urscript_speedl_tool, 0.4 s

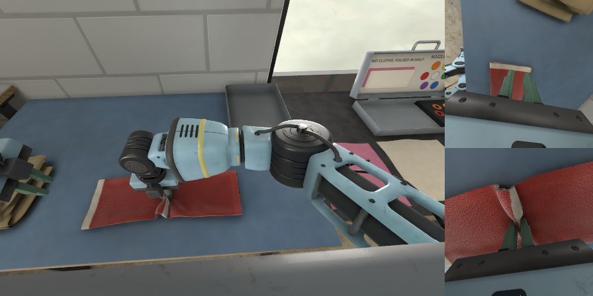R -170 509 224, 0 100 0, 100 0 8, 9. L -417 381 190, -1 98 18, -10 -18 98, 20. Base. Head -4 52. Camera 1327, 0 79 62, 100 0 0

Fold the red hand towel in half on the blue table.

speedl(in_tool([-0.001, 0.001, -0.077, 0.00, 0.02, -0.02]), a=5) # right
rq_move(245) # right
speedl(in_tool([0.000, 0.000, 0.000, 0.00, 0.00, 0.00]), a=5) # left
rq_move(209) # left
set_base([0.000, 0.000, 0.000])
set_head([0.00, 0.00])
